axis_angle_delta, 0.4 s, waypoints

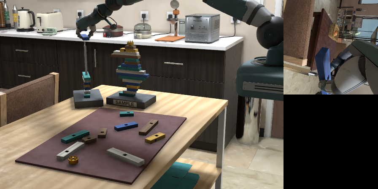R 884 -49 316, 48 -54 -70, 75 66 0, 12, tips 15 28 124, 15 65 125, 7 45 62. Base. Camera -113 1377 526, 43 -86 -27, -90 -44 -1

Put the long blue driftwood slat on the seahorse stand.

position: 0.1 -0.1 -4.3; rotation: -0.69 -0.57 0.44 0.8; gripper: 0.0; thumb: 0.2 2.0 -0.6; index: 0.3 -1.9 -0.6; middle: 0.0 0.0 0.0
base: 0.0 0.0 0.0
